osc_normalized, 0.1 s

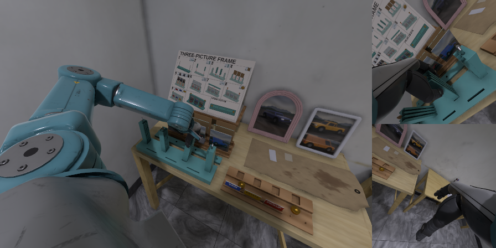R 396 -334 283, 0 0 -100, 100 0 0, 96, tips 15 -12 123, 21 106 124, 4 106 125. L 416 399 137, -11 10 -99, -92 -38 6, 28, tips 17 -28 123, 26 -71 125, 5 -71 124. Base. Head 51 39. Camera 119 66 604, 49 60 -63, 77 -64 0

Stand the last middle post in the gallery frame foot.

[0.000, 0.000, 0.000, 0.000, 0.000, 0.000, -1.00, 0.000, 0.000, 0.000, 0.000, 0.000, 0.000, 0.000, 0.000, 0.000, -0.011, 0.009, -0.011, -0.016, -0.036, 0.000, 0.72, 0.000, 0.000, 0.000, 0.000, 0.000, 0.000, 0.000, 0.000, 0.000, 0.000, 0.000, 0.000, 0.000, 0.000]
